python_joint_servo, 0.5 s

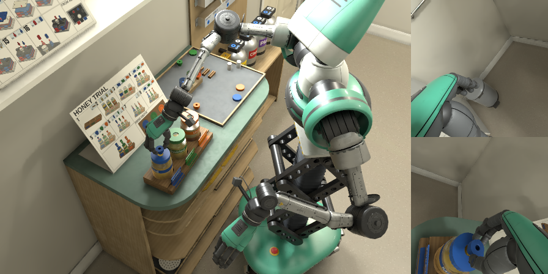R joints 101 14 -111 80 71 -44 52, 576 58 978, 1 0 -100, 89 45 1, 22, tips 14 29 125, 24 66 125, 5 66 126, -10 43 56, -22 41 51. L joints -24 41 34 133 29 -87 38, 350 454 970, -1 1 -100, -82 -57 0, 96, tips 15 12 123, 21 -106 124, 4 -106 125, -12 -107 122, -28 -104 102. Torso joints 318. Base. Camera 448 1001 2083, -3 -67 -74, -100 5 -1
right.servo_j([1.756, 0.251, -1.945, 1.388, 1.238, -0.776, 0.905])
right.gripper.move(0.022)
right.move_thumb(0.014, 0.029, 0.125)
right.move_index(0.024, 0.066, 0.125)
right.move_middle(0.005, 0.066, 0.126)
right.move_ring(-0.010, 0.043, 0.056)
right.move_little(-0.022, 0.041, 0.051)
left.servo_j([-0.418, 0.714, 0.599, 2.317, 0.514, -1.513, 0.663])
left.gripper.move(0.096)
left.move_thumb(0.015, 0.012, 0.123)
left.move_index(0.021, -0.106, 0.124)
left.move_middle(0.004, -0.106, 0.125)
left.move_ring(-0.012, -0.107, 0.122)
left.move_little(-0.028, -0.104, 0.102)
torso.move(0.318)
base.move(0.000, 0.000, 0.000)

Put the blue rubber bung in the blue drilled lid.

right.servo_j([1.727, 0.243, -1.954, 1.378, 1.204, -0.760, 0.926])
right.gripper.move(0.006)
right.move_thumb(0.015, 0.043, 0.121)
right.move_index(0.023, 0.059, 0.123)
right.move_middle(0.005, 0.059, 0.124)
right.move_little(-0.021, 0.041, 0.051)
